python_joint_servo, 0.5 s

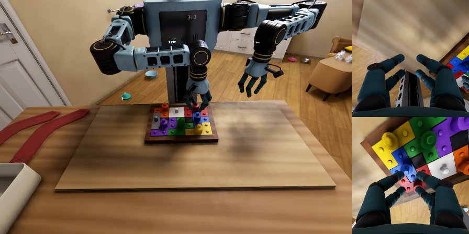R joints 80 11 -88 103 -98 91 30, 353 51 103, -3 2 -100, -47 -88 0, 23, tips 19 -19 131, 19 20 131, -19 19 131, -19 -19 131. L joints 105 85 -106 140 -87 89 -3, 314 271 144, -3 -2 -100, 53 -85 0, 23, tips 18 20 131, 19 -20 131, -19 -19 131, -19 20 131. Torso joints 677. Base. Camera 881 -23 522, -74 -3 -67, 0 100 -4
right.servo_j([1.391, 0.193, -1.538, 1.804, -1.713, 1.586, 0.527])
right.gripper.move(0.023)
right.move_thumb(0.019, -0.019, 0.131)
right.move_index(0.019, 0.020, 0.131)
right.move_middle(-0.019, 0.019, 0.131)
right.move_ring(-0.019, -0.019, 0.131)
left.servo_j([1.838, 1.479, -1.845, 2.447, -1.524, 1.551, -0.052])
left.gripper.move(0.023)
left.move_thumb(0.018, 0.020, 0.131)
left.move_index(0.019, -0.020, 0.131)
left.move_middle(-0.019, -0.019, 0.131)
left.move_ring(-0.019, 0.020, 0.131)
torso.move(0.677)
base.move(0.000, 0.000, 0.000)

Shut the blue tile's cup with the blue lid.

right.servo_j([1.420, 0.691, -1.459, 2.167, -1.624, 1.633, 0.390])
right.gripper.move(0.024)
left.servo_j([1.838, 1.482, -1.845, 2.447, -1.525, 1.551, -0.054])
